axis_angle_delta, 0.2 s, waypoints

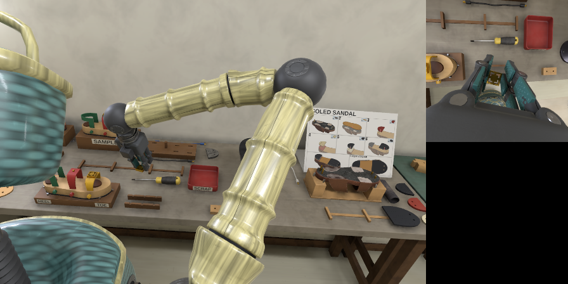R 635 -56 198, 38 -15 -91, -36 -93 1, 27. Base. Camera -153 -215 787, 84 -9 -53, -6 -100 7

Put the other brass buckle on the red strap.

position: 0.3 5.3 -0.7; rotation: 0.15 0.00 0.99 3.5; gripper: 0.0
base: 0.0 0.0 0.0
